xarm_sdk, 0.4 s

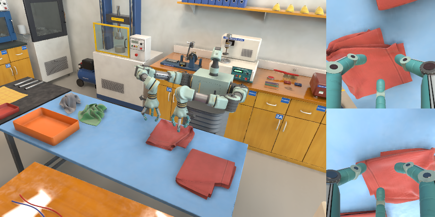R 508 -256 148, 0 0 -100, -78 62 0, 59, tips 0 -38 147, 33 18 147, -33 19 147. L 507 -54 146, 0 0 -100, 96 28 0, 59, tips 0 38 147, 32 -19 147, -32 -19 147. Base. Camera 1620 341 940, -79 -37 -50, -45 89 5
right.set_servo_cartesian([507.8, -255.8, 148.0, -179.9, 0.0, -128.4])
right.set_gripper_position(354)
right.move_thumb(0.0, -37.8, 146.6)
right.move_index(32.6, 18.5, 146.9)
right.move_middle(-32.5, 18.7, 146.8)
left.set_servo_cartesian([506.7, -53.9, 145.8, -179.8, -0.3, 106.1])
left.set_gripper_position(353)
left.move_thumb(0.0, 37.8, 146.8)
left.move_index(32.3, -18.9, 146.6)
left.move_middle(-32.5, -18.6, 146.9)
base.move(0.0, 0.0, 0.0)

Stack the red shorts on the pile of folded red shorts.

right.set_servo_cartesian([541.6, -252.3, 135.1, -179.4, 0.0, -130.6])
right.set_gripper_position(356)
right.move_thumb(0.0, -37.9, 146.5)
right.move_index(32.4, 18.6, 146.9)
right.move_middle(-32.0, 19.0, 146.8)
left.set_servo_cartesian([540.3, -63.8, 133.5, -179.9, 0.1, 101.5])
left.set_gripper_position(355)
left.move_thumb(0.0, 37.9, 146.8)
left.move_index(32.1, -18.6, 146.6)
left.move_middle(-32.3, -18.7, 146.9)
base.move(0.1, 0.0, 0.0)
